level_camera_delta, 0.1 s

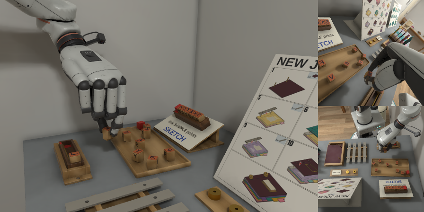R -117 206 549, 5 100 -1, 76 -4 -65, 4, tips 21 49 176, 22 86 177, 9 63 89, -14 60 80, -31 59 73. Base. Camera 295, 0 27 96, 100 -2 0

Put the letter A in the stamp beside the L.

R489502483498546502496t502520493i504480493m500500500r500500500l501500500 B500500500
